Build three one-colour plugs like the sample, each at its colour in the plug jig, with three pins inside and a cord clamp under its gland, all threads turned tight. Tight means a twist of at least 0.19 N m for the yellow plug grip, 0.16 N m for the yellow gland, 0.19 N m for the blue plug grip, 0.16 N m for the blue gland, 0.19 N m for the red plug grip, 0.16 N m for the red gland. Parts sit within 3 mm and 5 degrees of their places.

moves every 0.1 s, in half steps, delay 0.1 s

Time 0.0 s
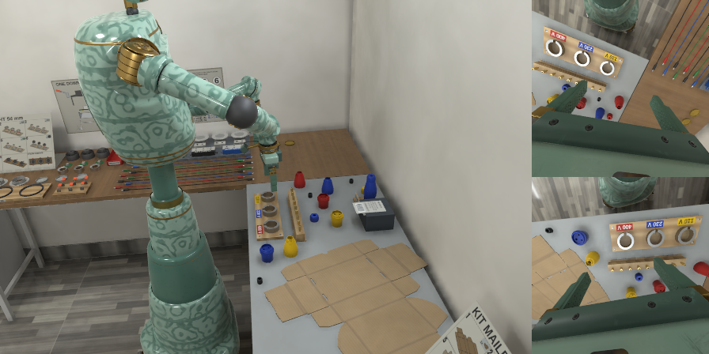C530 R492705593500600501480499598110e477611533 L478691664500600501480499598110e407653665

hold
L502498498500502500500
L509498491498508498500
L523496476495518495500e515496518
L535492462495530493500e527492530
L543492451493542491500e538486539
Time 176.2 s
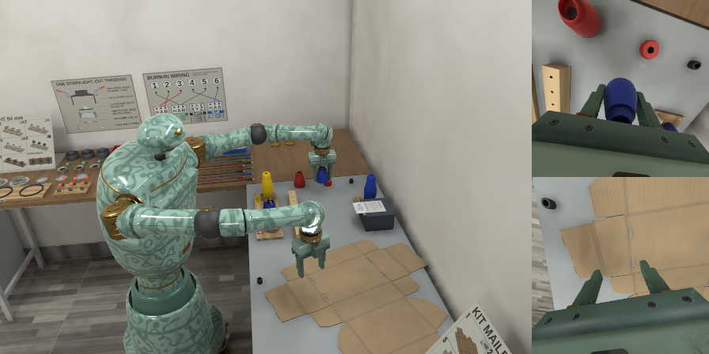C530 R522740510499600500588501548066e450682503 L547743661501600501599499517051e480696686

L424476451498424502500
L422484451498424502500
L419488450498424502500
L419490450498426502500
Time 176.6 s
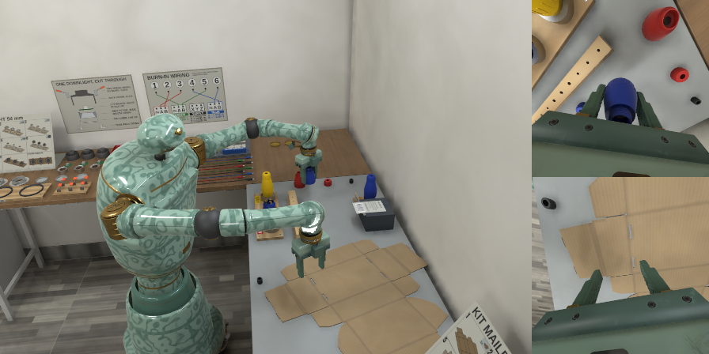C530 R522741510499600500588501548066e450682503 L531738651501600500575499566051e474692694

L419490450498424502500
L420490452498424502500
L420492452500424502500
L419492450500424502500
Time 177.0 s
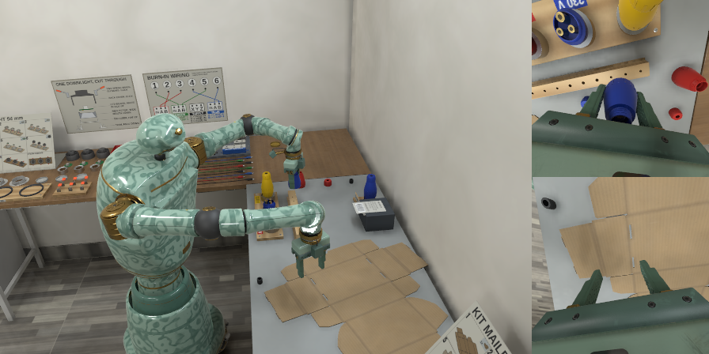C530 R522740510499600500588501548066e450682503 L515737641501600500530500595051e470690697

L421492449498426502500
L421494449498428502500
L426500455498434502500e507478491
L444518464500452502500
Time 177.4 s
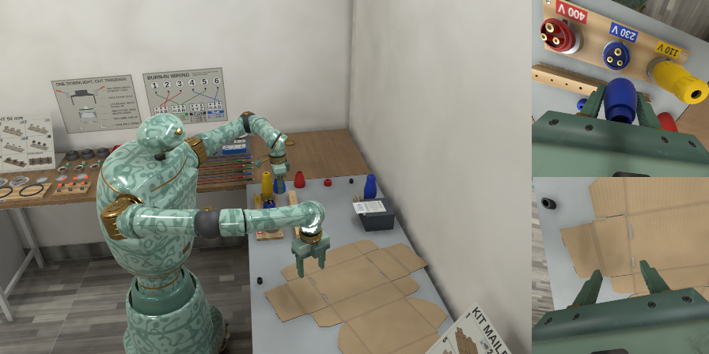C530 R522740510499600500588501548066e450682503 L499736631501600500478500598051e471687697

L464530477500474502500
L482526489498488502500
L493508497498496500500
hold
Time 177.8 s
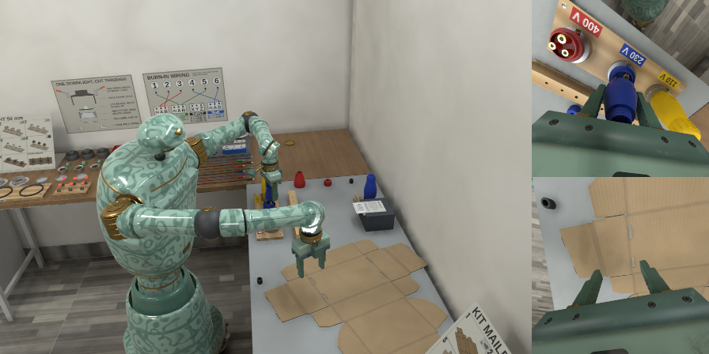C530 R522741510499600500588501548066e450682503 L493741626500600500461500592051e472685695

hold
L491502497
L483506495
L481506495
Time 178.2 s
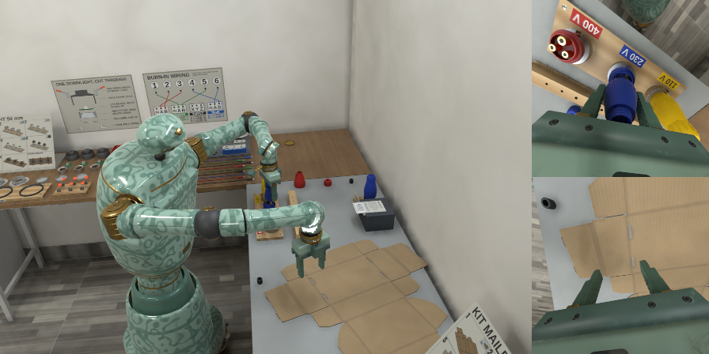C530 R522740510499600500588501548066e450682503 L492741626500600500461500592051e472686696

L487506496
L493510497
L498512498
L500512500
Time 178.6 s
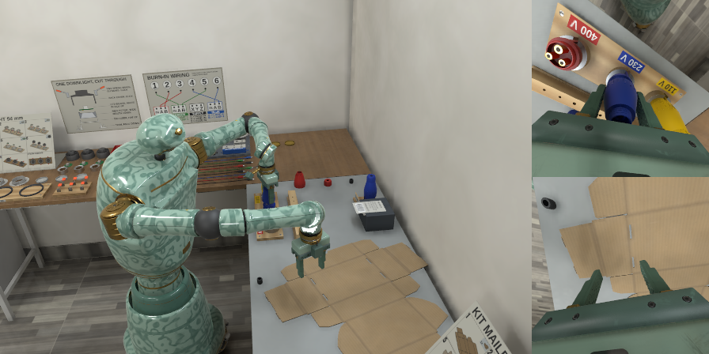C530 R522740510499600500588501548066e450682503 L490743625500600500461500592051e472686695

L500512502500508500500
L500508500500546500500
L498504500500590500500
L498504500500612500500
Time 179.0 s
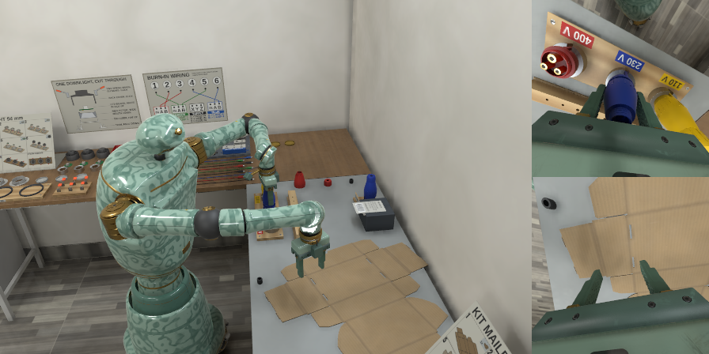C530 R522740510500600500588500548066e450682503 L490745625500600500482500598051e472688695

L498504500500618500500
L498504500500618500500
L498504500500618500500
L498504500500618502500
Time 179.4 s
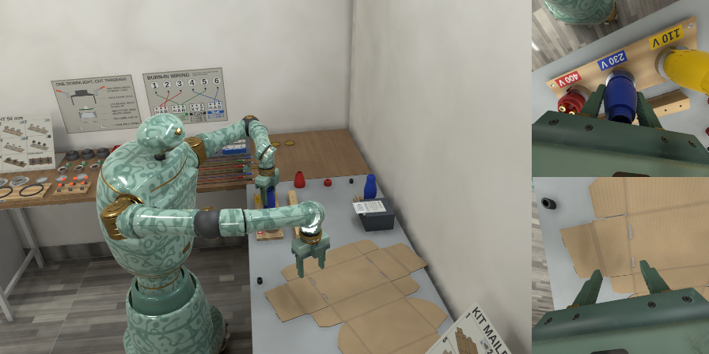C530 R522740510499600500588501548066e450682503 L490745625501600500561500579051e472690695

L498504500500618500500
L498504500500618500500
L498504500500616500500
L498504500500616500500
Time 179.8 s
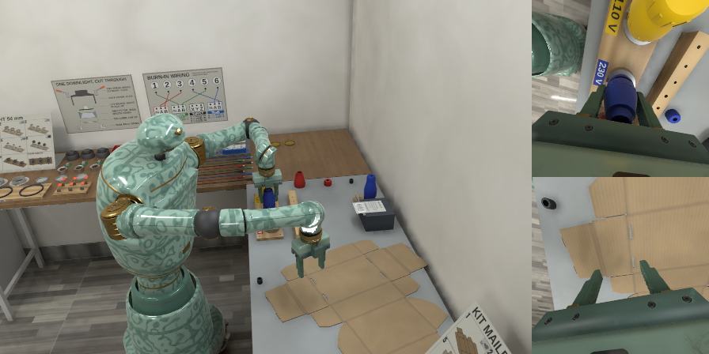C530 R522740510499600500588501548066e450682503 L490745625500600500600500507051e473693695

L498504498500618500500
L498504498500618500500
L498504498498618502500
L498502500498618502500
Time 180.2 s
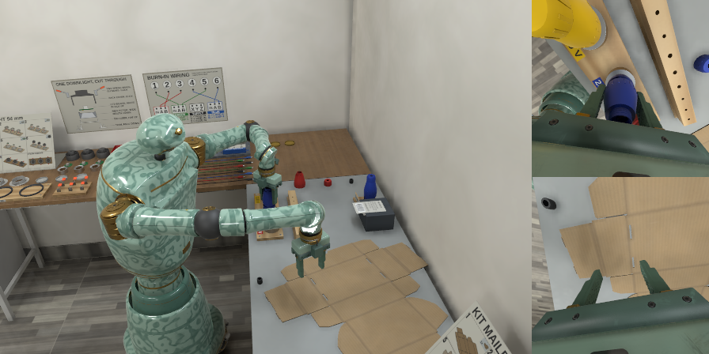C530 R522740510499600500588501548066e450682503 L490745625500600500571500430051e473696695

L496502501498618500500
L496502499498618500500
L496502499500618500500
L498502498500618502500
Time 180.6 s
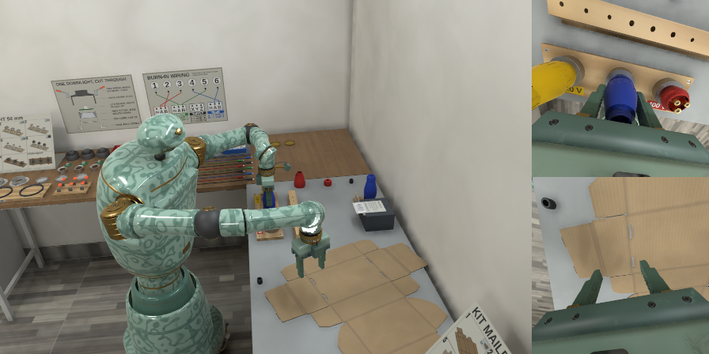C530 R522740510499600500588501548066e450682503 L490745625500600500495500400051e473699695

L498502500498618502500
L496502501498618500500
L496502501498618500500
L498502500500620502500
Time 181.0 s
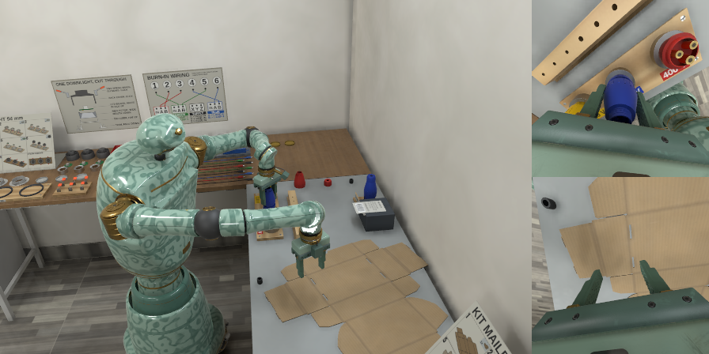C530 R522740510499600500588501548066e450682503 L490745625501600500422501437051e472703694

L498502500500610502500e499512496
L498502500498570500500
hold
L498500500500504502500
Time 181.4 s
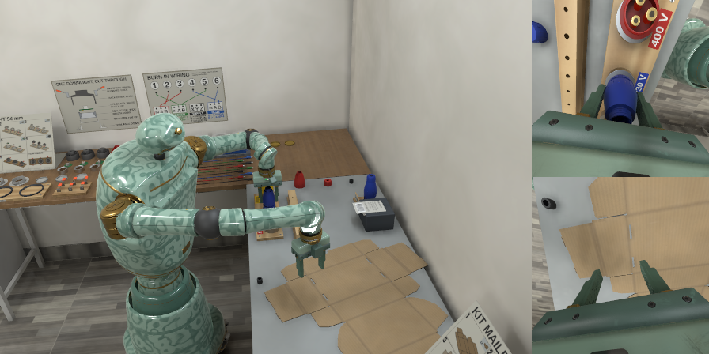C530 R522740510499600500588500547066e450682503 L490745625501600500400501496051e472705694

hold
hold
L496502501500500500510
L496502501500500500509
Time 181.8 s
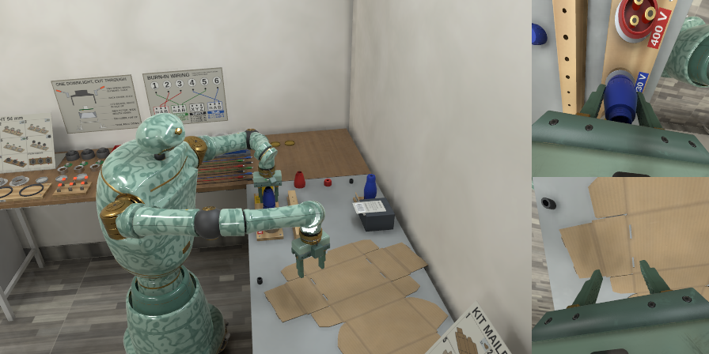C530 R522740510499600500588501548066e450682503 L490745625501600500400501496051e472706694

hold
L500498500
L500498500500492500500
L500496498500452500500
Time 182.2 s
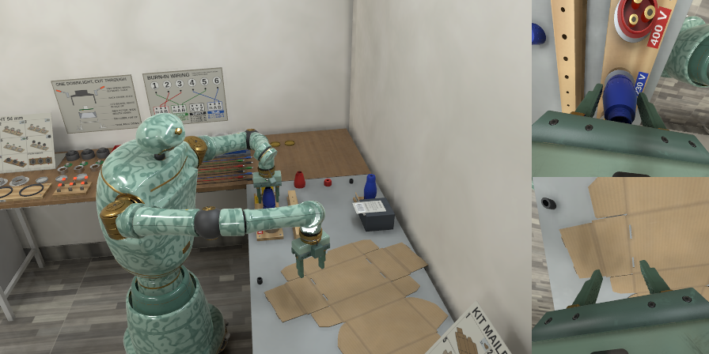C530 R522740510499600500588501548066e450682503 L490745625500600500400500495060e472706694

L498496500500408500500
L498498500500384502500
L498498500500380502500
L500498500502380500500
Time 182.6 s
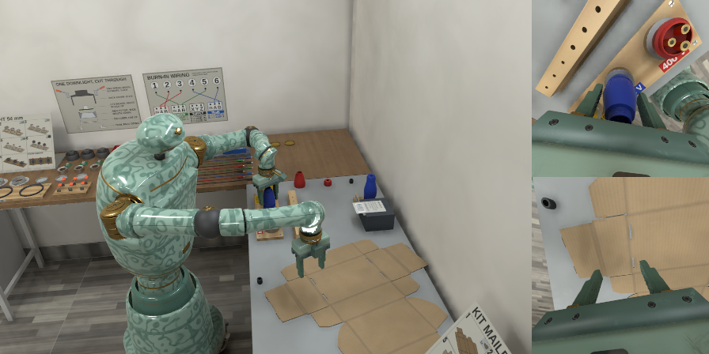C530 R522740510499600500588501548066e450682503 L489745625500600500424500435060e472703694

L500498500502380500500
L498500500500378500500
L498500500500382500500
L498498500502380500500
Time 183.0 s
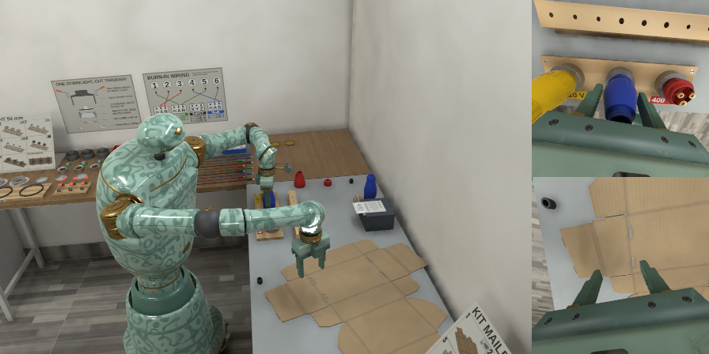C530 R522740510499600500588501548066e450682503 L489745625500600500501500400060e472699695

L500498500502380500500
L500498500502380500500
L500498500500380500500
L498498500500380500500
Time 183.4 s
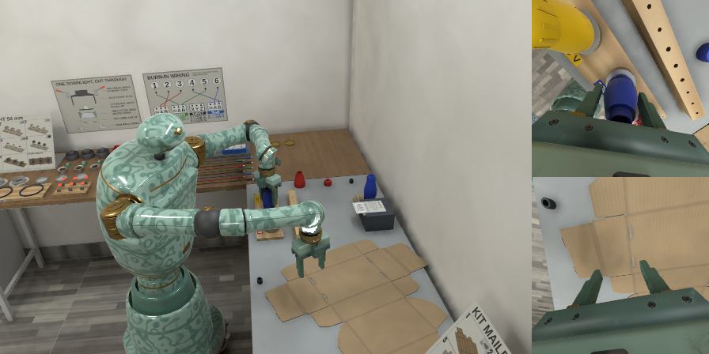C530 R522740510499600500588501548066e450682503 L490745625500600500578500437060e473696695

L498500500500380500500
L498500500502380500500
L500498500502380500500
L500498500500380500500
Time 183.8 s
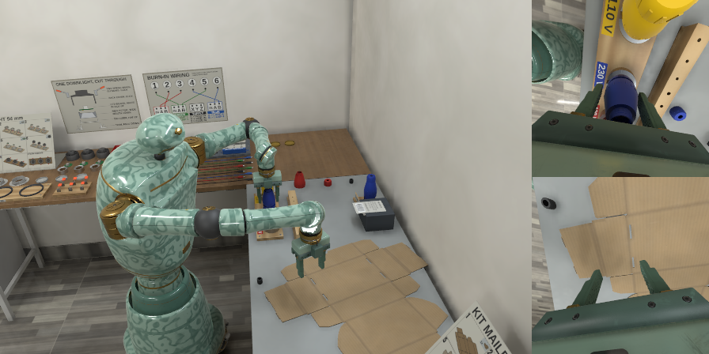C530 R522740510499600500588501548066e450682503 L489745625500600500598500519060e472693695

L498498500500380500500
L498500500500380500500
L500498500500380500500
L500498500500378500500
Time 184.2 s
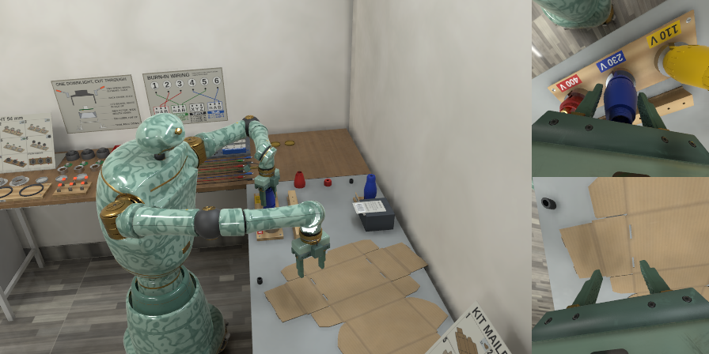C530 R522740510499600500588501548066e450682503 L490745625500600500548500588060e472690695

L498498500500388500500
L498500500500428500500
hold
L498500500500496500500
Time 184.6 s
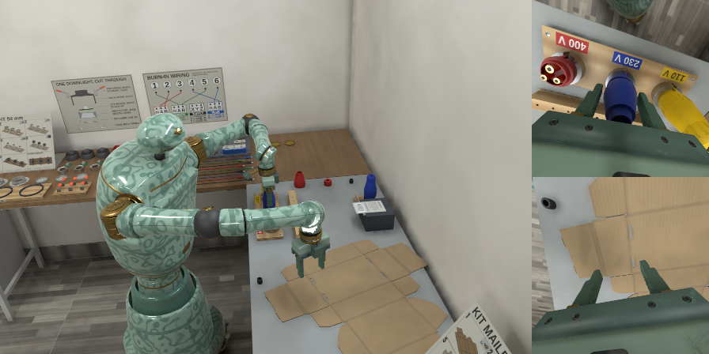C530 R522740510499600500588501548066e450682503 L490745625500600500485500599060e472688695

L498498500
hold
L500498500500502500460
L500500500500500500460
L498500500500500500460
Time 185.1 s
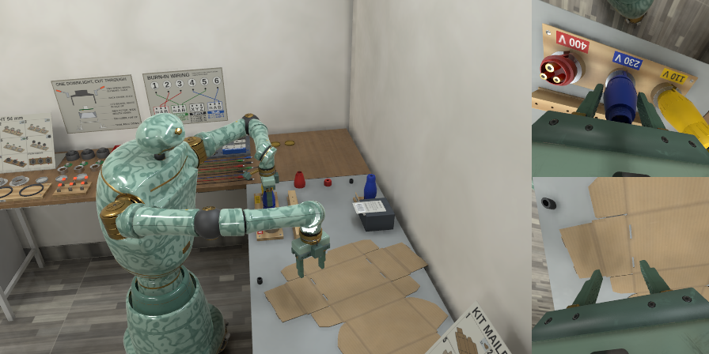C530 R522740510499600500588501548066e450682503 L490745625500600500486500599052e472688695

L498500500500500500490
L498500500500508500490
L498500500500548500490
L498500500500592500500
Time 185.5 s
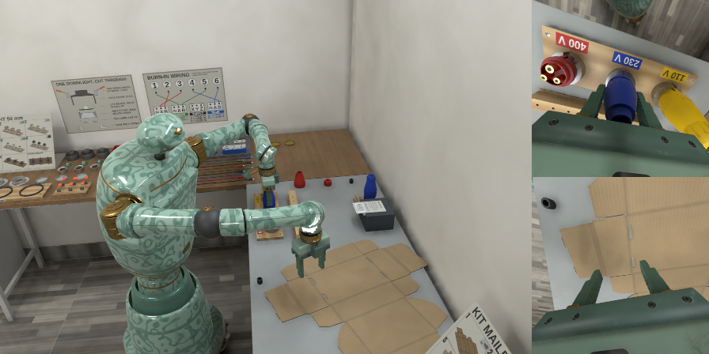C530 R522740510499600500588501548066e450682503 L490745625500600500491500600051e472688695

L498502500500616500500
L498502500500618500500
L498502500500620500500
L498502500500620500500
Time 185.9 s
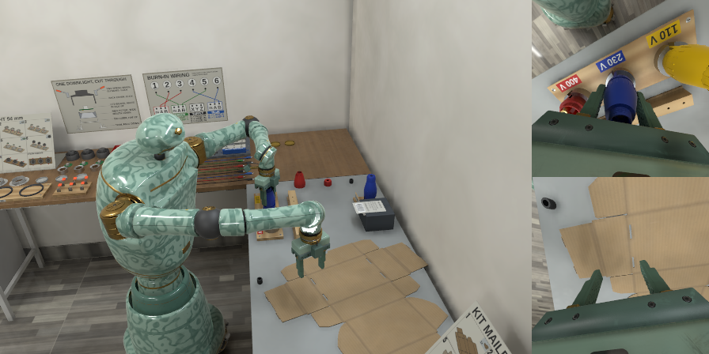C530 R522740510499600500588501548066e450682503 L490745625500600500567500574051e472691695

L498502500500620500500
L498502498498620502500
L498502498498620502500
L498502498498620500500
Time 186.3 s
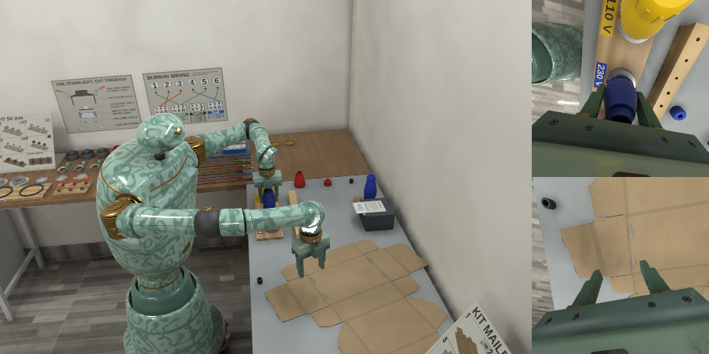C530 R522740510499600500588501548066e450682503 L490745625500600500600500496051e472694695

L498502498498620500500
L498502498498620500500e500508500
L496502499498620502500
L496502499500622502500
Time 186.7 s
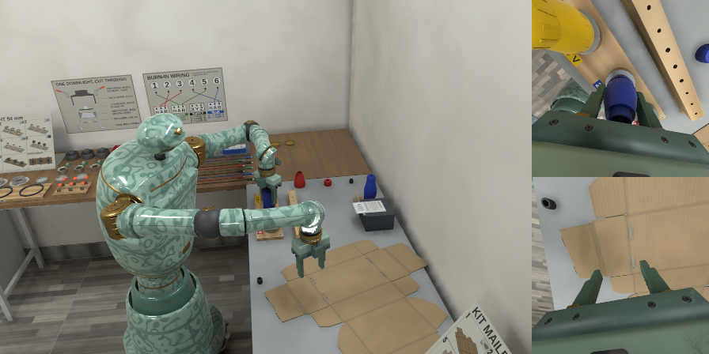C530 R522741510499600500588501548066e450682503 L490745625500600500562500421051e473696695

L496502499498620500500
L496502501498622500500
L498502500500620502500
L498502498500620502500
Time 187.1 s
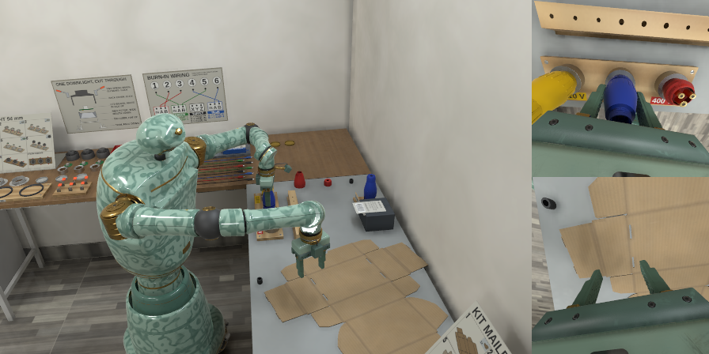C530 R522740510499600500588501548066e450682503 L490745625501600500480500402051e472699695

L498502498498620502500
L496502501498620500500
L496502501498622500500
L498502500500612502500
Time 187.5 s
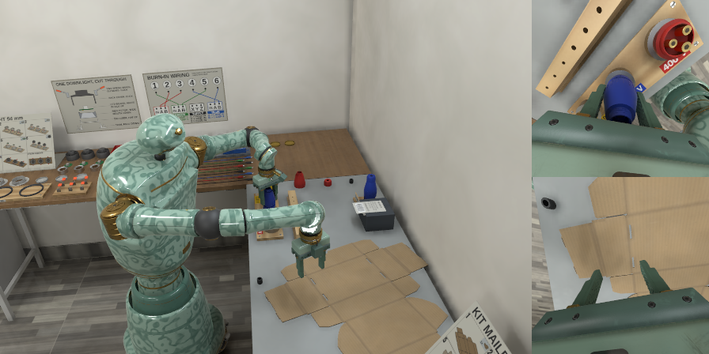C530 R522740510499600500588501548066e450682503 L490745625501600500412501453051e472703694

L498502500500572502500
hold
hold
hold
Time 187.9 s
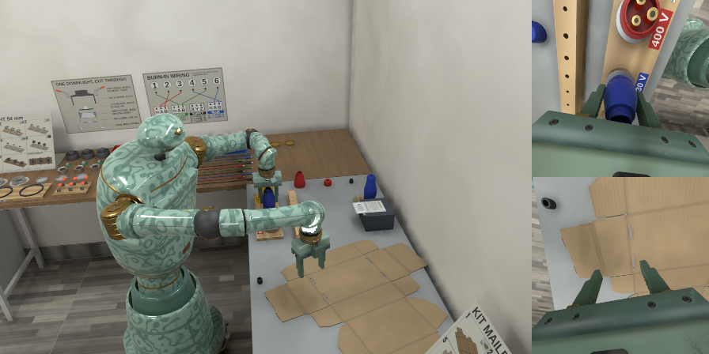C530 R522740510499600500588501548066e450682503 L490746625500600500400500494051e472705694

L498500500500500500510
L498500500500500500509
hold
L498500498
L498500498500474502500
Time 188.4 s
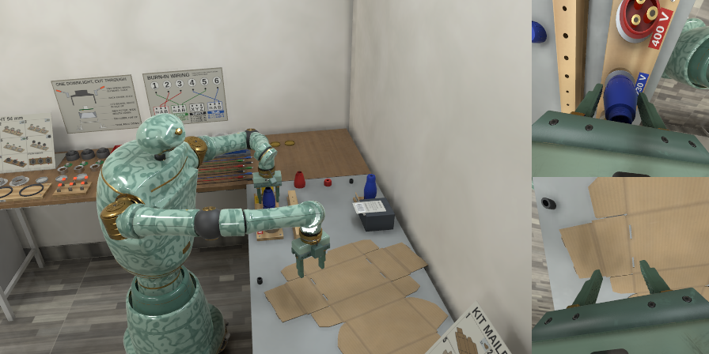C530 R522740510499600500588501548066e450682503 L490746626501600500400501494060e472705694

L498498500500428502500
L500496500500392500500
L498498500502380500500
L498500500502380500500
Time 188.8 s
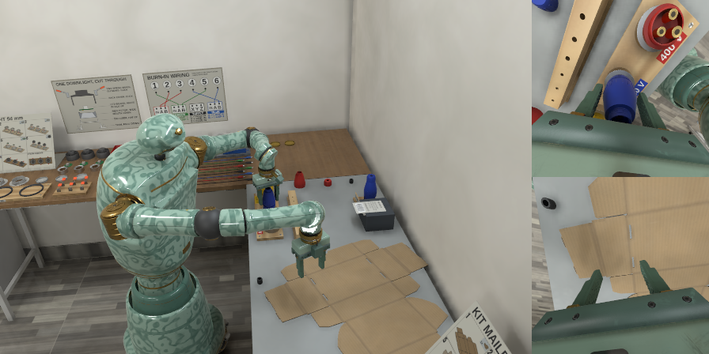C530 R522740510499600500588501548066e450682503 L490746625500600500413500451060e473703694

L500498500502380500500
L500498500500380500500
L498498502500380500500
L498500500502378500500
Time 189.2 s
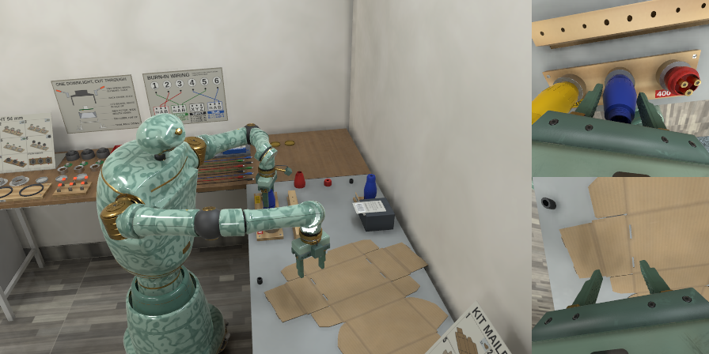C530 R522740510499600500588501548066e450682503 L490746625499600500481500402060e473699695

L500498500502380500500
L500498500502380500500
L498498500500380500500
L498498500500380500500
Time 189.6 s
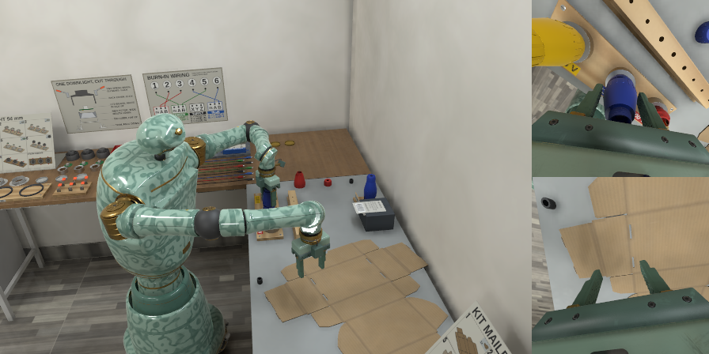C530 R522740510499600500588501548066e450682503 L490746625499600500563500422060e473696695

L498500500500380500500
L500500500502380500500
L500498500502380500500
L500498500500380500500
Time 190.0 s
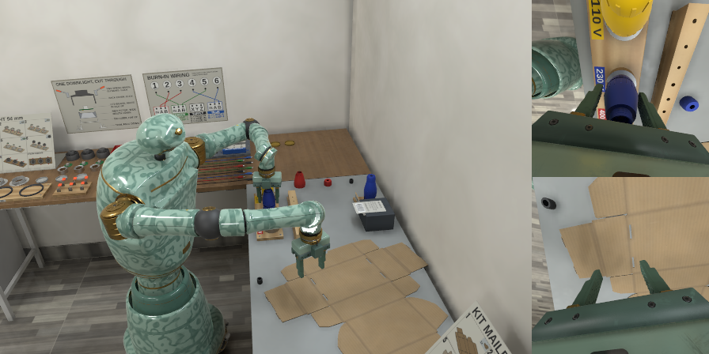C530 R522740510499600500588501548066e450682503 L490746625500600500600500499060e472694695

L498498500500378500500
L498498500500380500500
L498500500500380500500
L498500500500382500500
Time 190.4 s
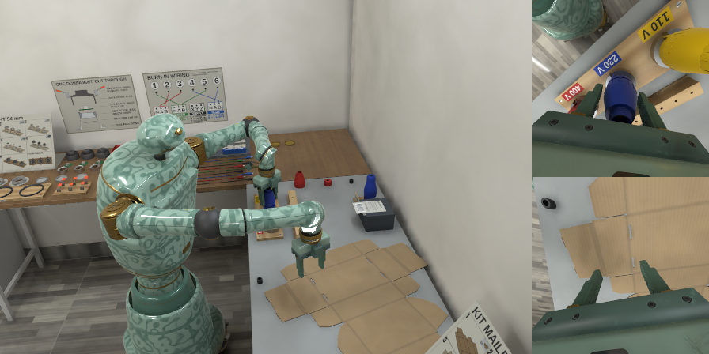C530 R522740510499600500588501548066e450682503 L490746625500600500565500576060e472691695

L500498500502380500500
L500498500500406500500
L498498500500452500500
hold
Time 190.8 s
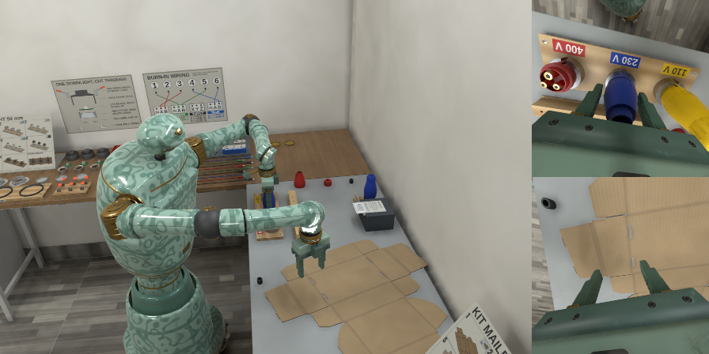C530 R522740510499600500588501548066e450682503 L490746625500600500490500599060e473689695

hold
L500500500
L500500500500500500460
L498500500500500500460
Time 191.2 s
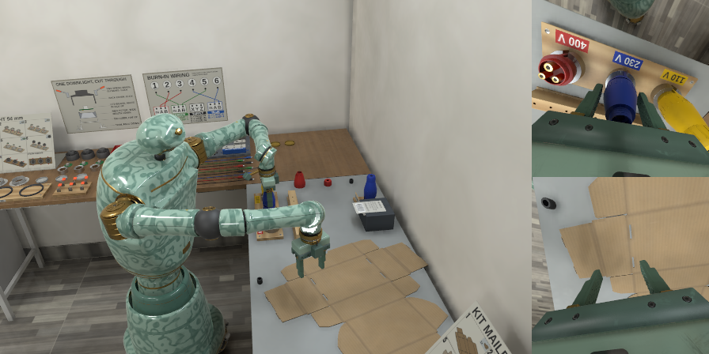C530 R522740510499600500588501548066e450682503 L490746625500600500484500599059e473689695

L498498500500500500460
L498498500500500500490
L498500500500526500490
L498500500500574500490
L498500500498608500500
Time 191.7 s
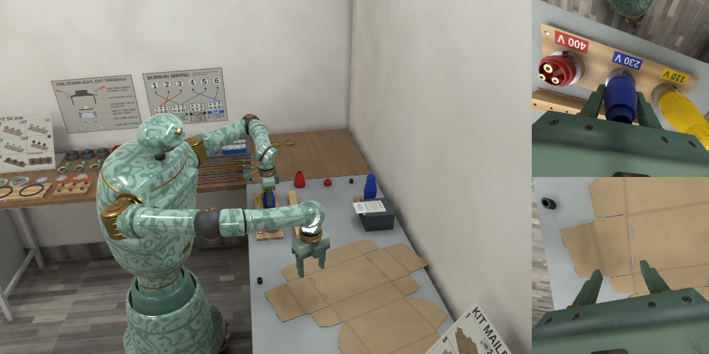C530 R522740510499600500588501548066e450682503 L490746625501600500491500600051e473689695

L498500500498618500500
L498500500500620500500
L498500498500620500500
L498500498500620502500
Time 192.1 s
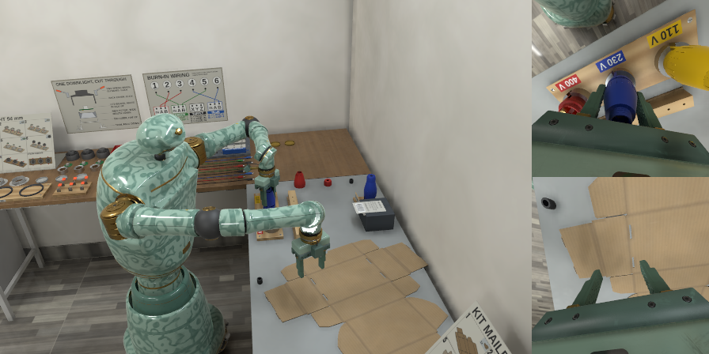C530 R522740510499600500588501548066e450682503 L490746625501600500566500575051e472692696

L498500498500620502500
L498500500498618500500
L498500500498620500500e498506500
L498500498498620500500
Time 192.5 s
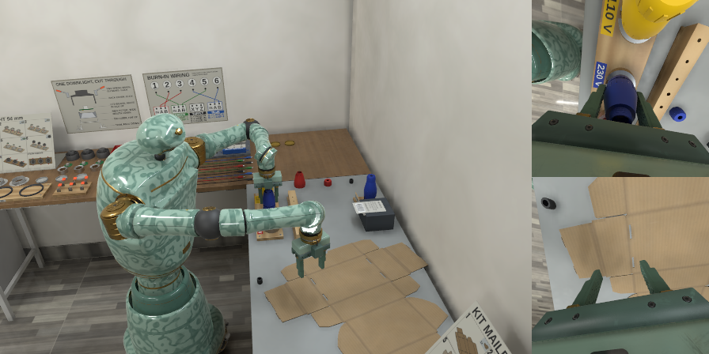C530 R522740510499600500588501548066e450682503 L490746625500600500600500498051e473695695

L498500498500622502500
L496500499500620502500
L496500501498620500500
L496500501498620500500
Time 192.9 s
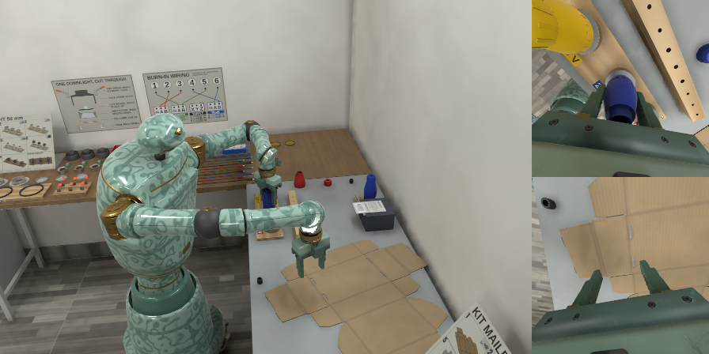C530 R522741510499600500588501548066e450682503 L490746625500600500563500422051e473696695

L496500501500620500500
L498500498500620502500
L498500498500620502500
L498500500498620500500
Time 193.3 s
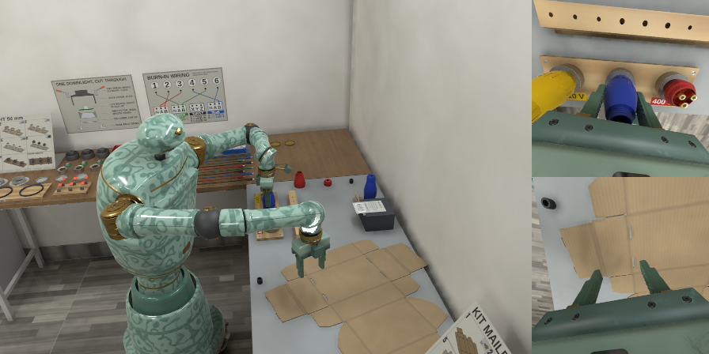C530 R522740510499600500588501548066e450682503 L490746625500600500480500402051e473700695

L498500500498620500500
L498500500500620500500
L498500500500618500500
L498500500500594500500
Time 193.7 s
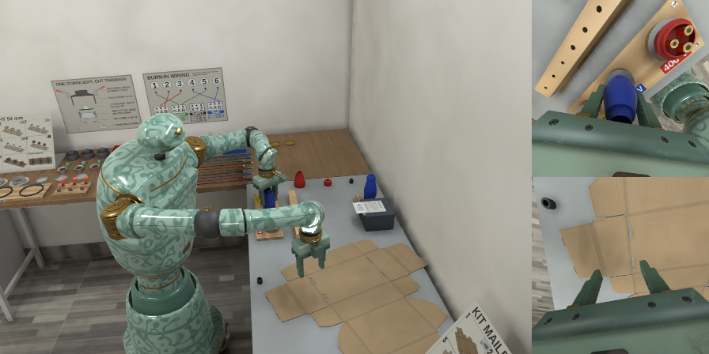C530 R522740510499600500588501548066e450682503 L490746625500600500412501452051e472703694

L498500500500548500500
hold
hold
hold
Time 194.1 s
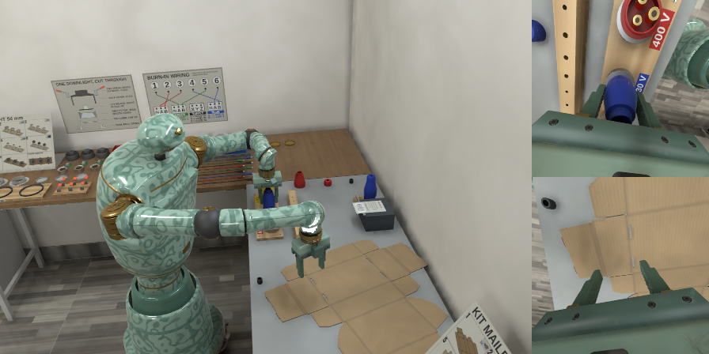C530 R522740510499600500588501548066e450682503 L490746625501600500400501493051e472706694

hold
L498500500500500502510
L498500500500500502509
L498498500500500500500
hold
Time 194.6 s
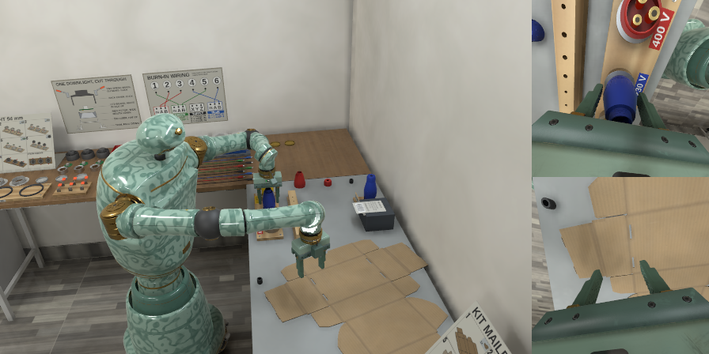C530 R522740510499600500588501548066e450682503 L490746625500600500400500493060e472706694

L500498500500474500500
L500498500500428500500
L500498500500394500500
L498500500500382500500
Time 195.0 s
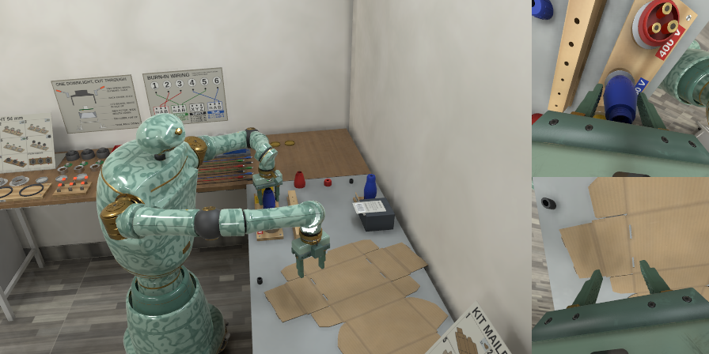C530 R522740510499600500588501548066e450682503 L490746625500600500408500460060e472704694

L498500500502378500500
L498498500502380500500
L500498500502380500500
L498498500500382500500
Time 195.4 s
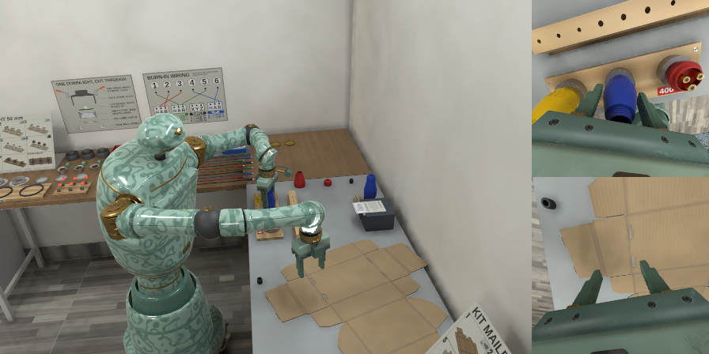C530 R522740510499600500588501548066e450682503 L490746625500600500472500404060e473700695

L498498500500382500500
L498498500500382500500
L500498500502380500500
L500498500502378500500
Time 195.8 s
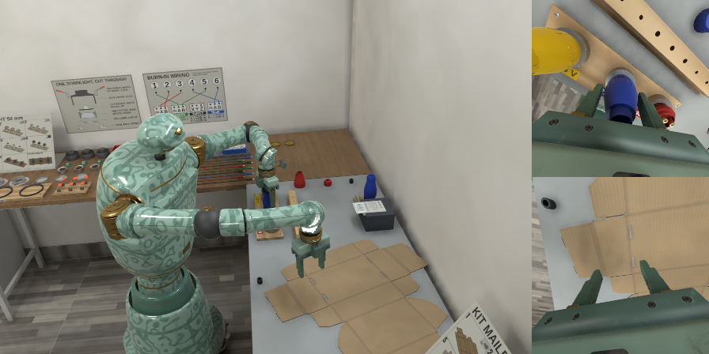C530 R522740510499600500588501548066e450682503 L489746625500600500555500417060e472697695

L500500500500380500500
L498500500500382500500
L498498500500380500500
L498498500502382500500
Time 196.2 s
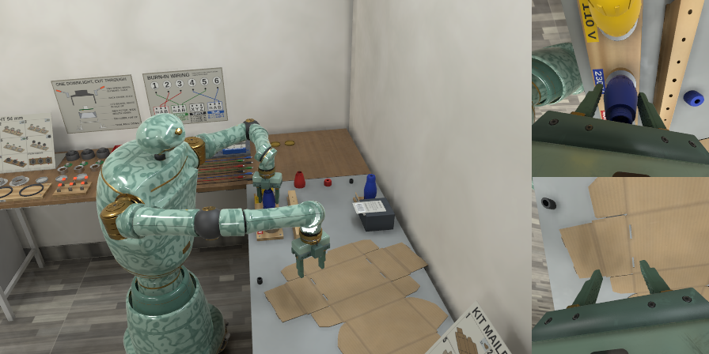C530 R522740510499600500588501548066e450682503 L490746625500600500599500488060e472695695

L500498500502380500500
L500498500500380500500
L498498500500380500500
L498500500500380500500
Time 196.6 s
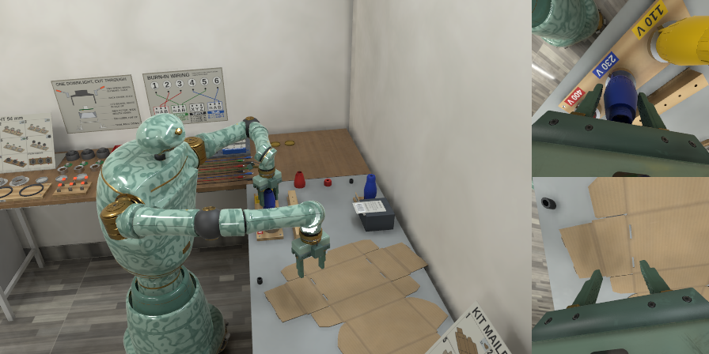C530 R522740510499600500588501548066e450682503 L490746625500600500573500569060e473692695

L500500500500380500500
L500498500500380500500
L498498500500406500500
L498498500500452500500
